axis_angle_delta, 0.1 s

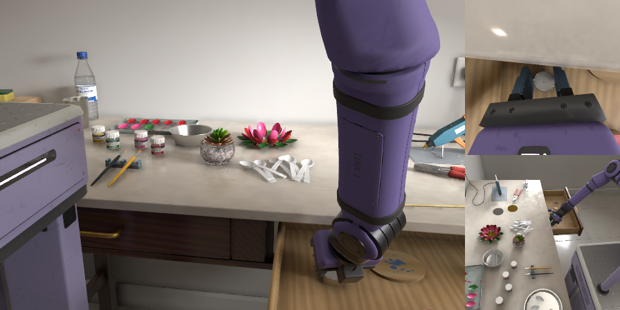R 754 320 30, -16 65 -74, 97 24 1, 37. Camera 688 -347 435, -15 94 -31, 99 16 0

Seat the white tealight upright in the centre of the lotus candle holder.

position: 0.0 -0.3 0.2; gripper: 3.4
